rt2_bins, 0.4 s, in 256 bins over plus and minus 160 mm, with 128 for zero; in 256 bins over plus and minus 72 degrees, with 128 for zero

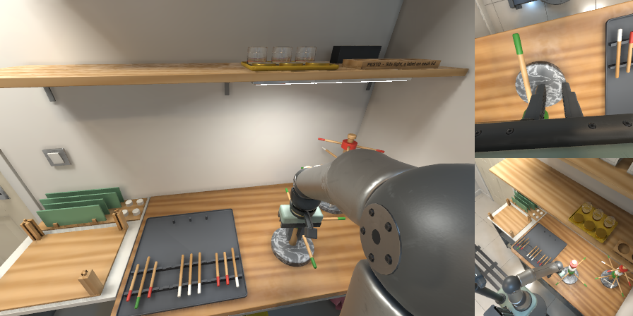R 390 -99 207, 9 -1 -100, 12 99 0, 23. Base. Head -9 30. Camera 21 136 724, 85 -13 -51, -15 -99 0

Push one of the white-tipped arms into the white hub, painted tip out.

0 137 200 95 128 128 134 203 128 128 128 128 128
